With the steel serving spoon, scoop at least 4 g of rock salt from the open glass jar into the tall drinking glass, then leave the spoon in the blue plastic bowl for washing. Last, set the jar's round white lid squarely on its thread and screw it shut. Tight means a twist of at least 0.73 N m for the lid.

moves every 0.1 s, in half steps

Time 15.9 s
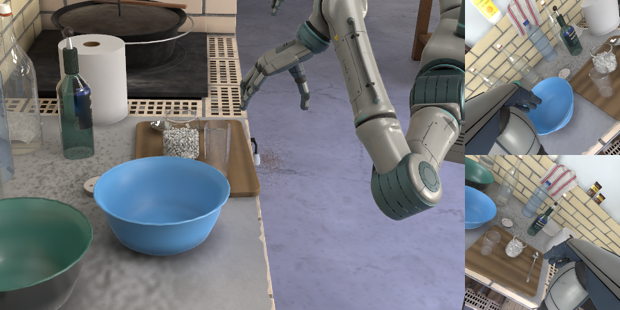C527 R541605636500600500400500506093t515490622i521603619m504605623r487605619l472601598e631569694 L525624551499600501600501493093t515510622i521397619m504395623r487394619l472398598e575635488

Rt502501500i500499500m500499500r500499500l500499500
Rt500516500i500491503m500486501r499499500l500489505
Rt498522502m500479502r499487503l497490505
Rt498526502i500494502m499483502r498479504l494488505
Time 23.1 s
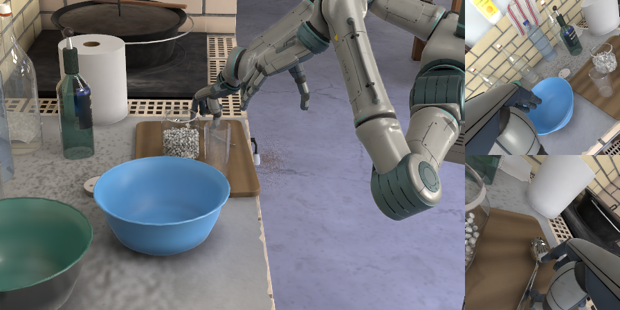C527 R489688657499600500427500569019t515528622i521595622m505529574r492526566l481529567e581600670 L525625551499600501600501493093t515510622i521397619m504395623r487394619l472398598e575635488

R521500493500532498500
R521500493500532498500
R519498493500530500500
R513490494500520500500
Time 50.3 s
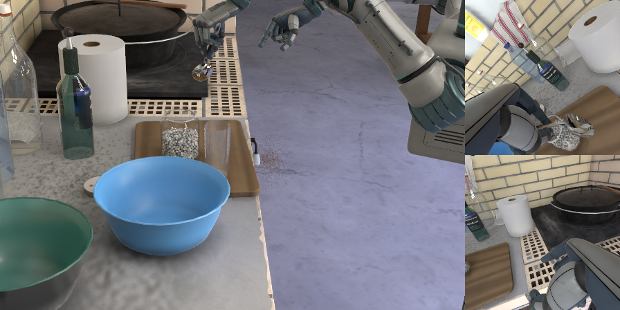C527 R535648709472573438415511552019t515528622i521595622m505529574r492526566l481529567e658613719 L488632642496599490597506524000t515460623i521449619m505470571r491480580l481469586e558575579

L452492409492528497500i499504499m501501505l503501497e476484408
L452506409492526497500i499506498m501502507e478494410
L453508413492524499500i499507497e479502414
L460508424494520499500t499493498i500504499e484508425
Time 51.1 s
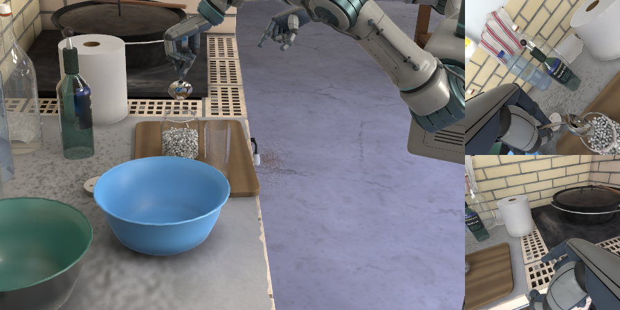C527 R535648708472573438415511552019t515528622i521595622m505529574r492526566l481529567e658613719 L475633617494599484600506499000t515460623i521450620m506471572r491480580l481469585e551575552

Lt501492498i500498501m500500503
L500500500i500492502m500500505
L498506502498500500500i500492502m499501507
L495518507495502495500t499494498i500499500m499501507
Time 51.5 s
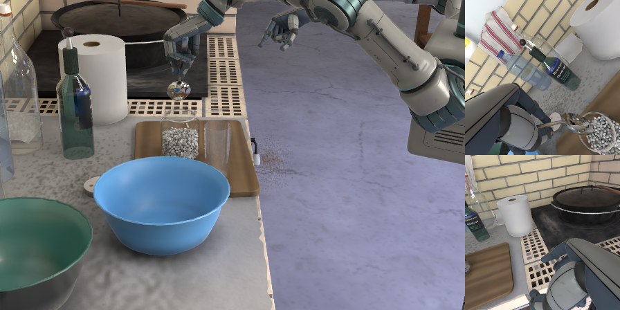C527 R535648708472574438415511552019t515528622i521595622m505529574r492526566l481529567e658613719 L475634617494599484600506499000t516459623i521444621m506470572r491480580l481469585e551575552

L494532513491502493500t497495498i500504499
L494546515487502494500i500507498m499502507
L496552516482502496500
L498552516480500497500
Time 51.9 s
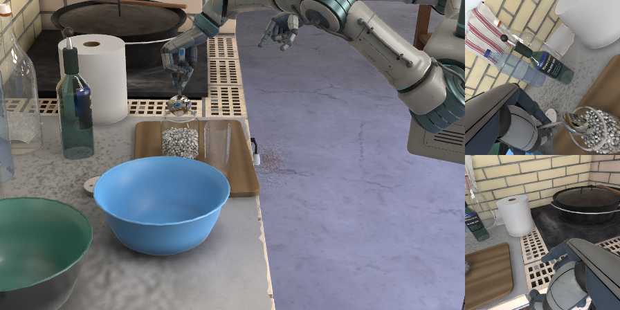C527 R535648709472574438415511552019t515528622i521595622m505529574r492526566l481529567e658613719 L474643620498597474600501497000t514460623i521448620m505471572r491480580l481469585e548579560

L498550514480500497500e486528546
L498546512484500498500e487528537
L499542510490500499500e490522527
L499536506498500502500e492516513
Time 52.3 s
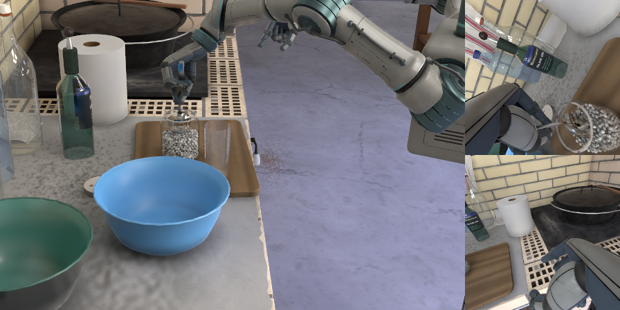C527 R535648709472573438415511552019t515528622i521595622m505529574r492526566l481529567e658613719 L473654622500593463600499497000t514460623i521448620m505471572r491480580l481469585e546584569

L499532504504500503500e494510501
L500530502510500501500
L499526504516500502500
L499520504524500503500
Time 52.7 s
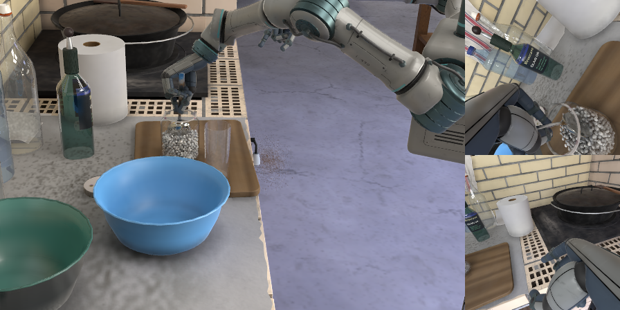C527 R535648709472573438415511552019t515528622i521595622m505529574r492526566l481529567e658613719 L473660623498596471600501497000t514460623i521449620m505471571r491480580l481469585e544586568

L498510500532500504500
L502498488536500505500
L503488478536500505500
L503482478533500507500
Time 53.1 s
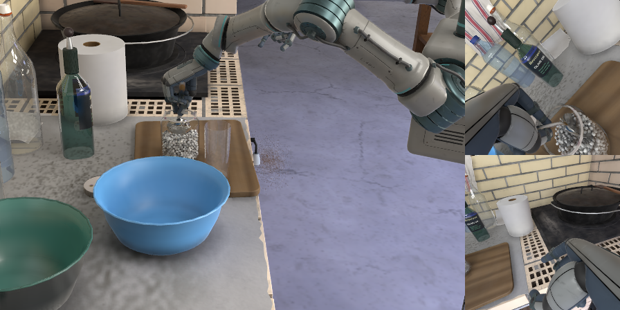C527 R535648708472573438415511552019t515528622i521595622m505529574r492526566l481529567e658613719 L473659621495600496600505498000t514460623i521449620m505471572r491480580l480469585e545583555

L505480478530500504500e508494430
L503482476528500504500e508500430
L504486474528500504500e509504433
L504490472530500504500e510508431
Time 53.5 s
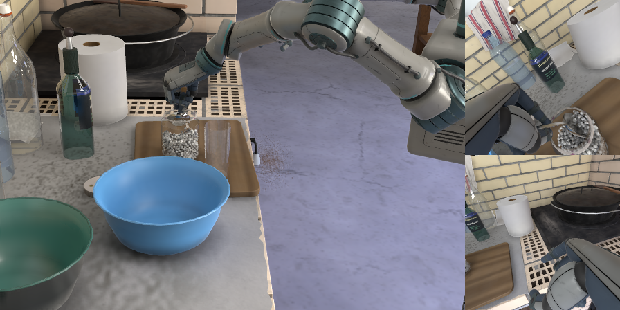C527 R535648709472573438415511552019t515528622i521595622m505529574r492526566l481529567e658613719 L474656618492599515600508499000t514460623i521449620m505471572r491480580l480469585e547582541

L504494470532500504500e510516427
L504500468532500504500e510524427
L504502468532500504500
L504502472534500505500
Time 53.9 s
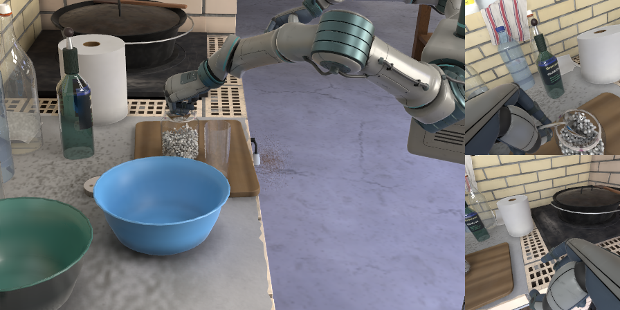C527 R535648708472573438415511552019t515528622i521595622m505529574r492526566l481529567e658613719 L475655611488591540599512502000t514460623i521449620m505471572r491480580l480469585e549587525

L506500475534500505500
L505496476536500505500
L503488480536500505500
L502480484536500505500
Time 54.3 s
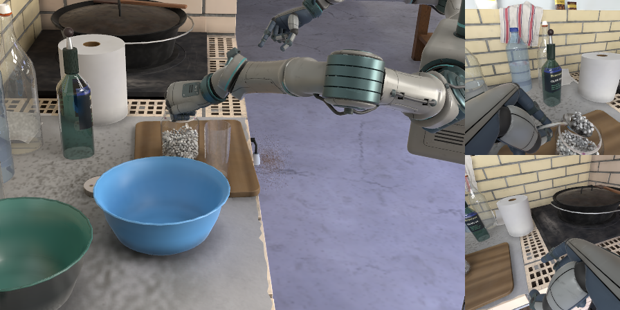C527 R535648708472573438415511552019t515528622i521595622m505529574r492526566l481529567e658613719 L475653607485576563599515505000t514460623i521449620m505471572r491480580l480469585e553598510

L507476479532502504500
L515484464522508503500
L523492449512514502500
L526498441506516499500e552564445
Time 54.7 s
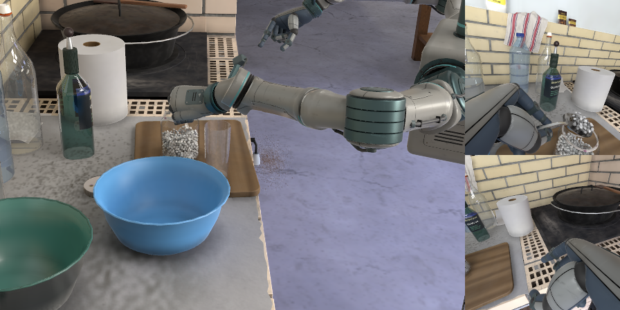C527 R535648709472573438415511552019t515528622i521595622m505529574r492526566l481529567e658613719 L479649599488567574599516501000t514460623i521449620m505471572r491480580l480469585e561609497

L528500441504518499500e556596447
L530502444504518499500e556616457
L532502444502520498500
L531502440502520498500
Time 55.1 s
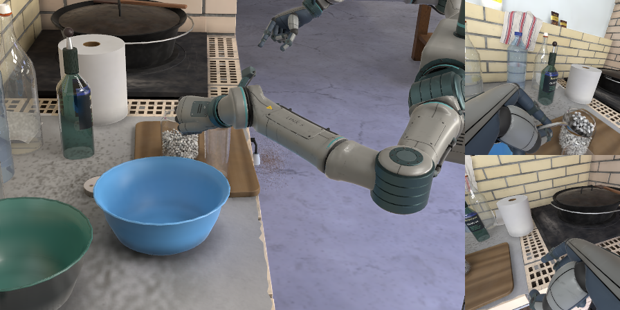C527 R535648708472573438415511552019t515528622i521595622m505529574r492526566l481529567e658613719 L486649586499565576598516488000t514460623i521449620m505471572r491480580l480469585e573632488

L530498444502520500500
L527498451498518502500
L521496463492514501500
L511496481488508500500
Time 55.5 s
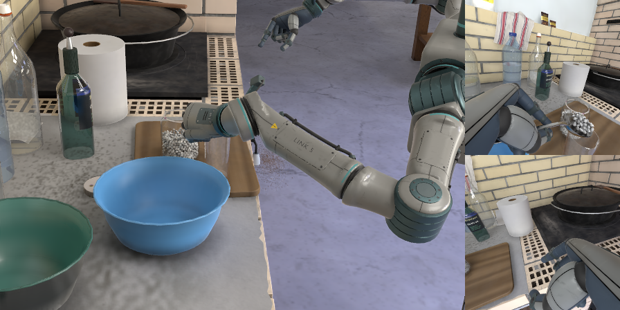C527 R535648708472573438415511552019t515528622i521595622m505529574r492526566l481529567e658613719 L491648576506567574596517477000t514460623i521449620m505471572r491480580l480469585e581645488

L502496498490502501500
L500498502494500501500
hold
hold
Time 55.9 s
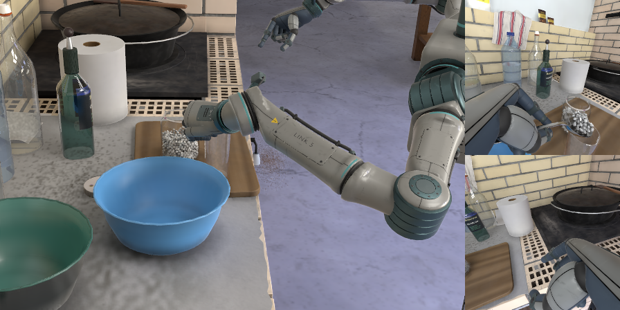C527 R535648709472573438415511552019t515528622i521595622m505529574r492526566l481529567e658613719 L491648576506570571596516476000t514460623i521449620m505471572r491480580l480469585e580643487

hold
hold
L500496502496500499500
L499492504490500501500
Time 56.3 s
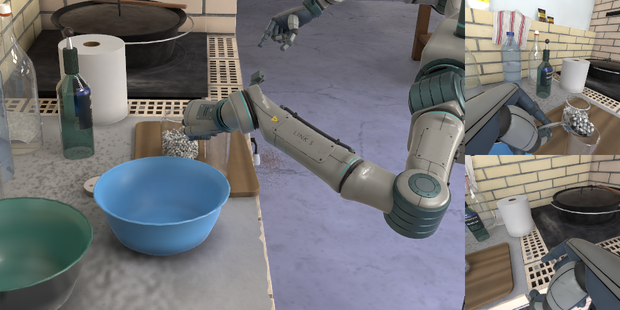C527 R535648708472573438415511552019t515528622i521595622m505529574r492526566l481529567e658613719 L491648577506571570596516476000t514460623i521449620m505471572r491480580l480469585e580642487

L501488508481500503500
L501484510473500504500
L500482512467500506500
L500482514465500505500
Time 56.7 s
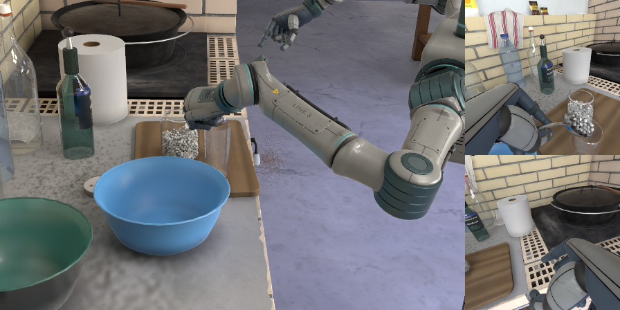C527 R535648708472574438415511552019t515528622i521595622m505529574r492526566l481529567e658613719 L491645578503585553595514473000t514460623i521449620m505471572r491480580l480469585e575633488

L502480516465500507500
L502480518467500508500
L503480521467500506500
L503480525465500505500
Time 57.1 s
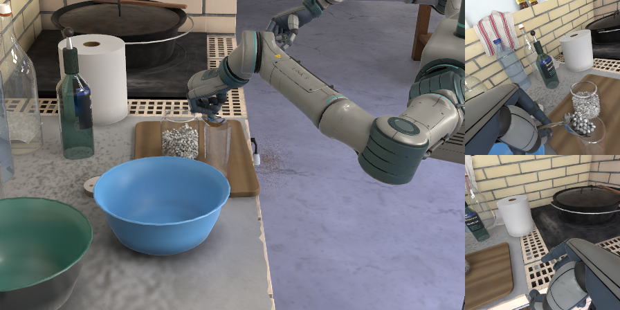C527 R535648708472574438415511552019t515528622i521595622m505529574r492526566l481529567e658613719 L492642582499595530595510470000t514460623i521449620m505471572r491480580l480469585e568620491

L503482525465500505500
L504482527467500506500
L504486527469500506500
L505488525471500506500
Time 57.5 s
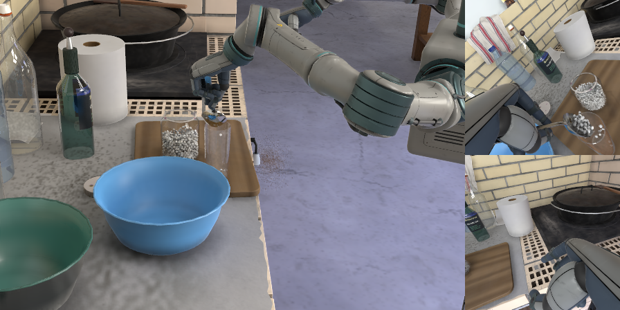C527 R535648708472574438415511552019t515528622i521595622m505529574r492526566l481529567e658613719 L492639587495600505594507468000t514460623i521449620m505471572r491480580l480469585e561603499

L505490525471500504500
L504492527471500504500
L504492527471502504500
L504492527473502504500
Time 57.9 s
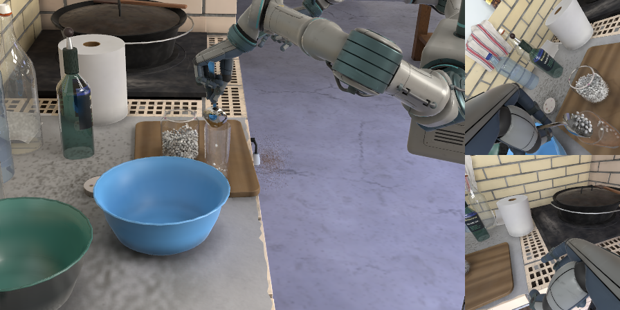C527 R535648708472574438415511552019t515528622i521595622m505529574r492526566l481529567e658613719 L493638591492599486594503467000t514460623i521449620m505471572r491480580l480469585e557590510

L503492525473500506500
L503494523473500506500
L505494523475500505500
L505494523475500503500
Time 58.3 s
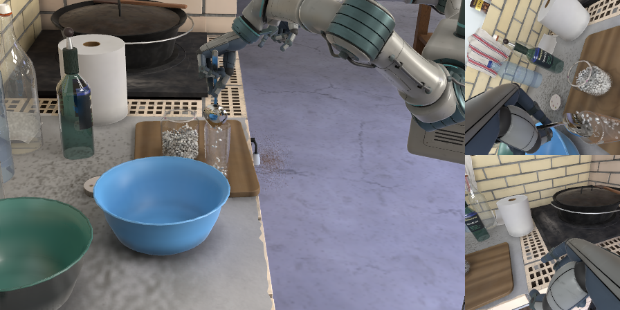C527 R535648708472574438415511552019t515528622i521595622m505529574r492526566l481529567e658613719 L494636596488593464594499466000t514460623i521449620m505471572r491480580l480469585e556580522

L502494518481500503500
L502498512488500502500
L501500504494500501500
hold
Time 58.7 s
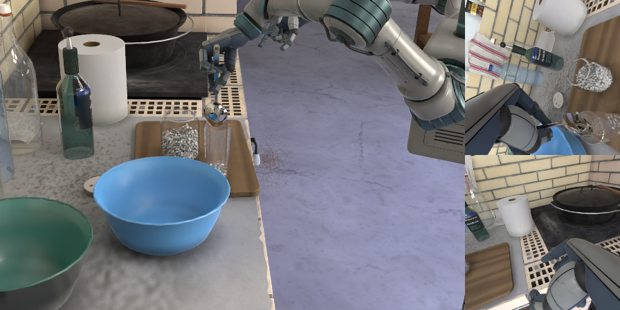C527 R535648709472573438415511552019t515528622i521595622m505529574r492526566l481529567e658613719 L494636598487589456594498467000t514460623i521449620m505471572r491480580l480469585e555576530

hold
hold
hold
hold
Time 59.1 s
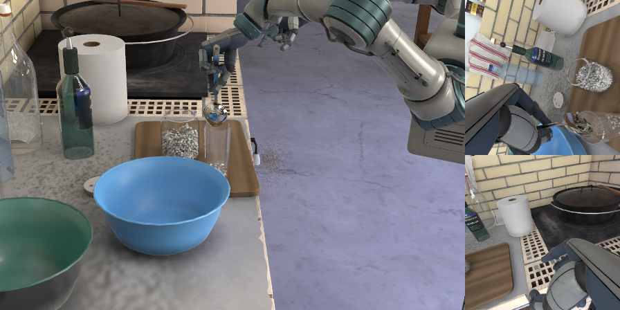C527 R535648709472573438415511552019t515528622i521595622m505529574r492526566l481529567e658613719 L494636598487589457594498467000t514460623i521449620m505471572r491480580l480469585e555576530

hold
L500484498502500498500
L497470494504500499500
L486466470508502497500e506518458
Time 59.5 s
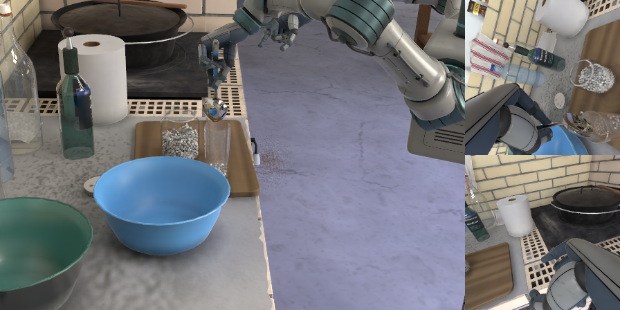C527 R535648709472573438415511552019t515528622i521595622m505529574r492526566l481529567e658613719 L494632597487590459594498466000t514460623i521449620m505471572r491480580l480469585e556576529

L474472442513504496500e506538430
L463486416517504494500e510554415
L457498403517504494500e512568411
L455504401515506494500
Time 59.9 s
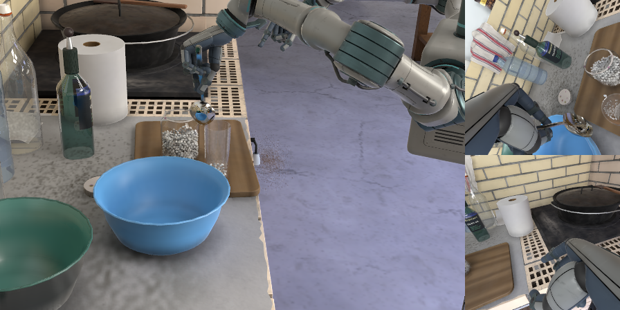C527 R535648708472573438415511552019t515528622i521595622m505529574r492526566l481529567e658613719 L485629579490595470593499463000t514460623i521449620m505471572r491480580l480469585e558587511

L455506403515506494500
L457508405515504494500
L457514405515504494500
L462534412515504496500
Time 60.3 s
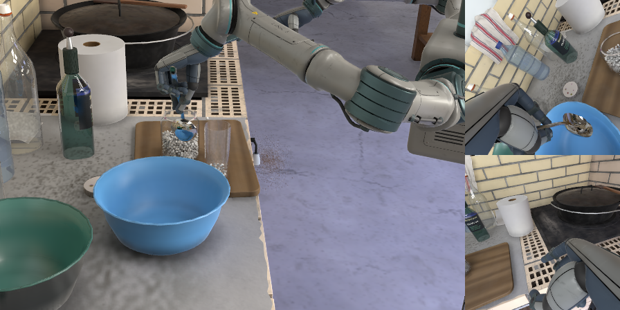C527 R535648709472573438415511552019t515528622i521595622m505529574r492526566l481529567e658613719 L477631561493598481591499459000t514460623i521449620m505471572r491480580l480469585e562601499

L468558425513504496500
L478580453506504497500
L489596476
L499602494500500500500
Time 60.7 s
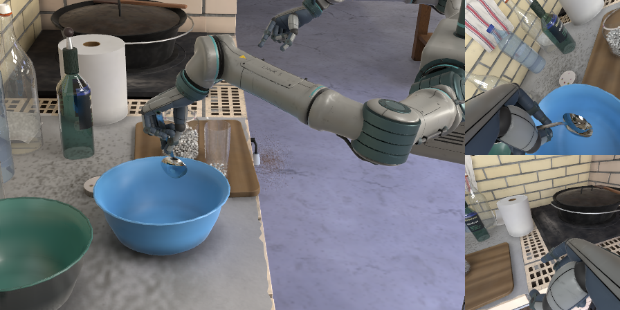C527 R535648708472573438415511552019t515528622i521595622m505529574r492526566l481529567e658613719 L471650549494599487590499457000t514460623i521449620m505471572r491480580l480469585e565613494

L502600498
L502586500
L500566500t501494498i500497501m501500504
L502548500t502494498i500492502m501500506
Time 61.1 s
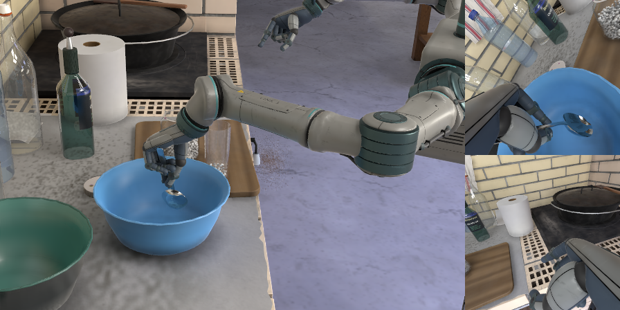C527 R535648708472574438415511552019t515528622i521595622m505529574r492526566l481529567e658613719 L471666549495599487590499457000t514460623i521448620m505471572r491480580l480469585e565618492

L502532500m501500508
L502516500t499496499i500501500
L500504500t497496499i500506498m499500508
Lt496496499
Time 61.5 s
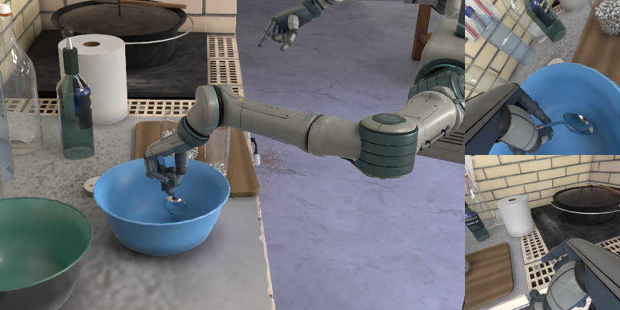C527 R535648708472574438415511552019t515528622i521595622m505529574r492526566l481529567e658613719 L472671549494599487590500457000t515460623i521447621m506470572r491480580l481469585e565619492

hold
Lt500496499i500505498m499501503r500497509l502497505
Lt500496499m499502505r499491515l501495506
Li499508497m499502506r499490515l499488510
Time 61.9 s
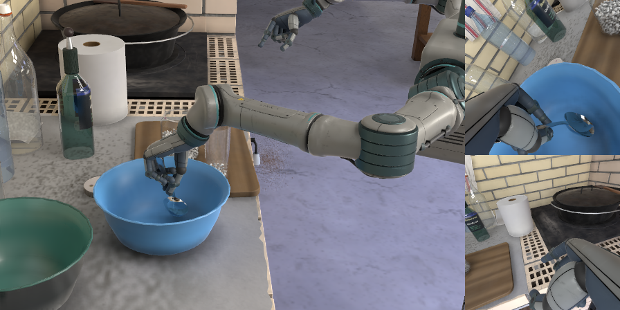C527 R535648708472573438415511552019t515528622i521595622m505529574r492526566l481529567e658613719 L472671549494599487590500457000t515460623i521449620m505471573r491477587l480466590e565619492

Li499510495m500502506r499489514l499487509
Li499511494m501501505r499487513l500486508
Lt499495498i499511494m502500503r500486512l500485507
Lm503498501r501485511l500485505
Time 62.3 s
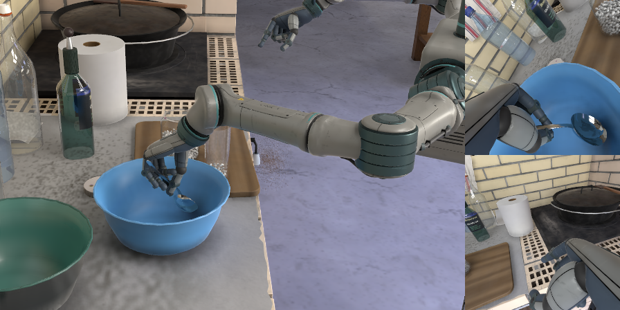C527 R535648708472573438415511552019t515528622i521595622m505529574r492526566l481529567e658613719 L472671549494599487590500457000t515462624i522454617m505473576r489461605l478450600e565619492

Li498508497m504497500r501484510l499484504
Lt500494499i500502500m504496499r500483509l498486503
Li501499501m503497499r500482507l499490502
Lt500493498i501499500m501499499r500481505l499493501
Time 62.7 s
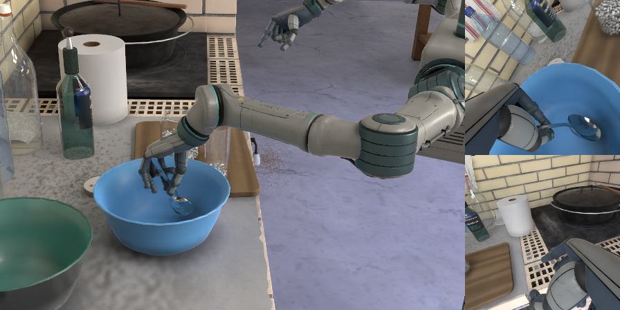C527 R535648708472573438415511552019t515528622i521595622m505529574r492526566l481529567e658613719 L472671549494599487590500457000t515461624i520451619m507468574r490437618l476431605e565619492

Li501500500m499502500r499480504l499494501
Lr498480502l499494501
Lm499502500r498486500l499495501
Lm500502499l499494500
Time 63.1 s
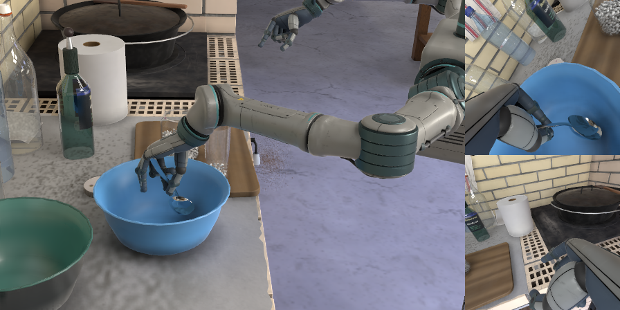C527 R535648708472573438415511552019t515528622i521595622m505529574r492526566l481529567e658613719 L472671549494599487590500457000t515460623i521450619m505470574r488415620l474424607e565619492

Lm500503499l499494500
Lm500503499l499493499
Lm501503499l499493499
L500500500l499494499
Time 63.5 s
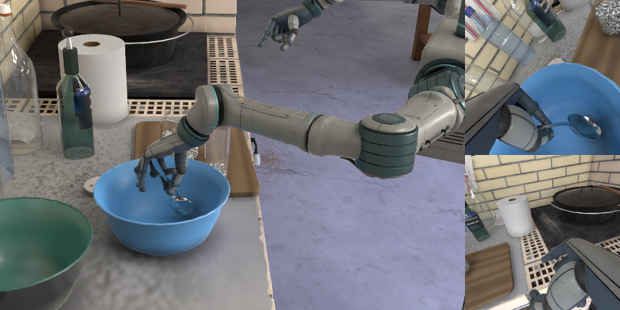C527 R535648708472573438415511552019t515528622i521595622m505529574r492526566l481529567e658613719 L472671549494599487590500457000t515461623i521451619m505473574r488414620l473415605e565619492

L499508494m502500498
L496520487m502498498
L493530481
L491536479m501498499
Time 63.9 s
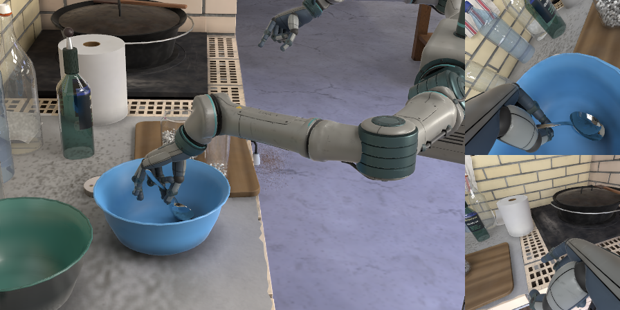C527 R535648708472573438415511552019t515528622i521595622m505529574r492526566l481529567e658613719 L470675546494599487590500457000t515460623i521451619m506471574r488414620l472412605e566619492

L493540481m500500499
L496540487m500501500
L497536492
L499530494
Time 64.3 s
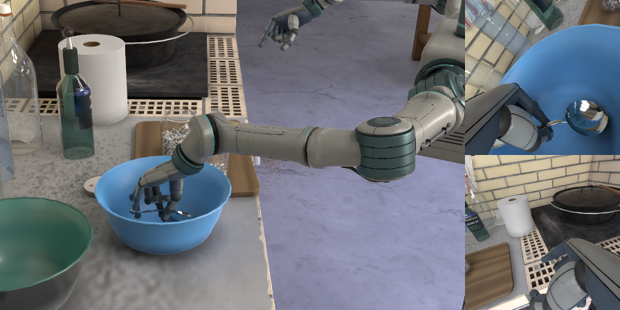C527 R535648708472573438415511552019t515528622i521595622m505529574r492526566l481529567e658613719 L469684544494599487590500457000t515460623i521451619m505471574r488414620l472412605e565620492

L501518496
hold
hold
hold
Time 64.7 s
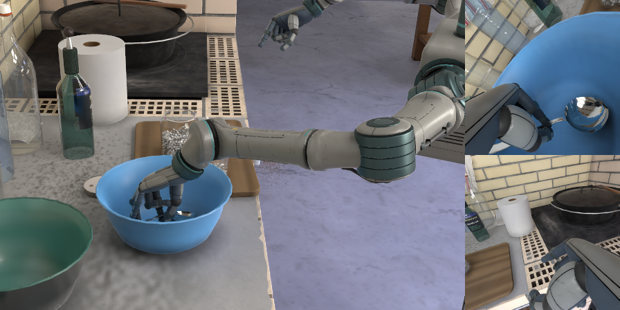C527 R535648708472573438415511552019t515528622i521595622m505529574r492526566l481529567e658613719 L469685543494599487590500457000t515460623i521451619m505471574r488414620l472412605e565620492

hold
Lt500502499i500494502
Lt500520499i500491502
Lt500522499
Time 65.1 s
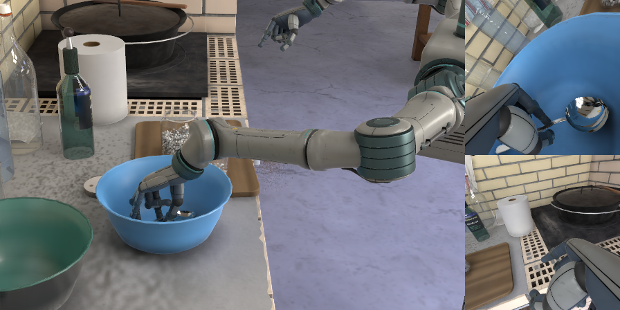C527 R535648708472573438415511552019t515528622i521595622m505529574r492526566l481529567e658613719 L469685543494599487590500457000t515470623i521444621m506471574r488414620l472412605e565620492

Lt499519499i500491501
Li500488501
Lt500503499i500486501
Li500489501
